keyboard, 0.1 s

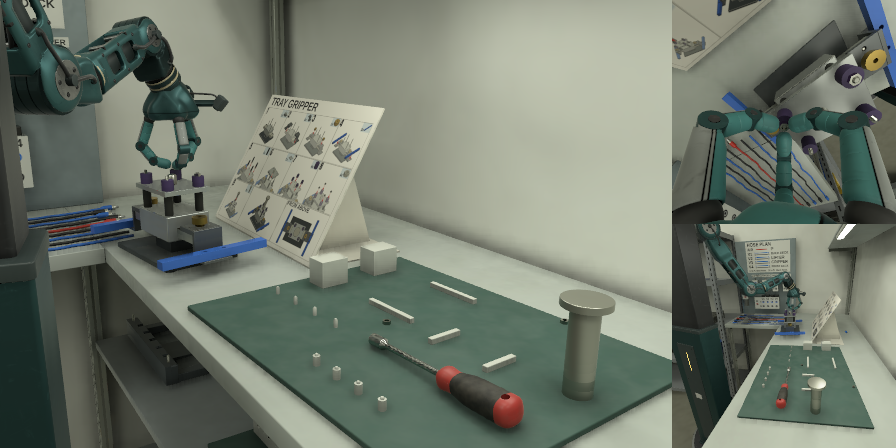R -299 213 1203, 1 100 0, -48 0 -88, 13, tips 0 -15 136, 13 7 136, -13 7 136. Base. Camera 361, 0 26 97, 100 0 0

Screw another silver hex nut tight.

> x4 thumb 0 4 0 index -3 -1 0 middle 4 -2 0
